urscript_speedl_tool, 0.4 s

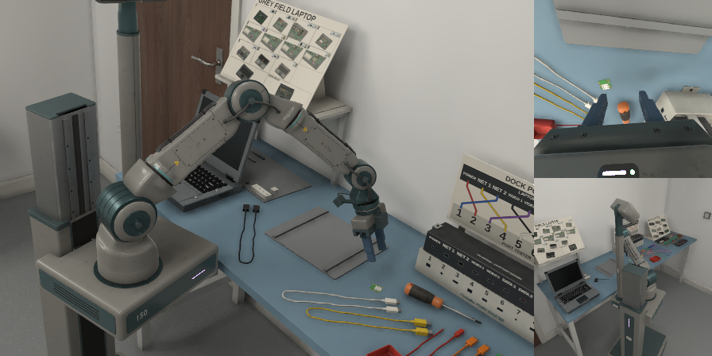R 368 930 1322, 32 93 -17, 58 -5 82, 52. Base. Camera 1013, 4 48 87, 100 -8 0

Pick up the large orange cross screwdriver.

speedl(in_tool([-0.229, -0.011, 0.121, 0.03, -0.54, -0.09]), a=5)
rq_move(135)
set_base([0.000, 0.000, 0.000])
